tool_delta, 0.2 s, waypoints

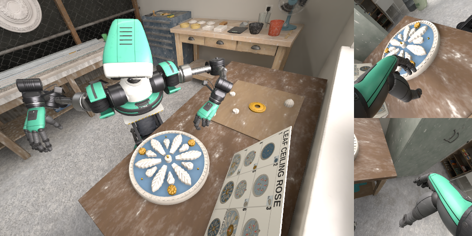R -566 466 437, 1 100 2, 10 2 -99, 96, tips 15 -12 123, 21 106 124, 4 107 126, -12 107 121, -28 104 102. L 73 597 583, -2 100 4, 80 0 60, 46, tips 15 -17 124, 24 -77 125, 6 -77 125, -10 -41 66, -21 -39 59. Base. Camera 1486, -7 68 73, 99 10 0

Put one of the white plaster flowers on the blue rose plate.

R500500500500500500500t500500500i500500500m500500500r500500500l500499500 L523550502500504492501t500499500i500500500m500500500r500500500l499500500 B500500500
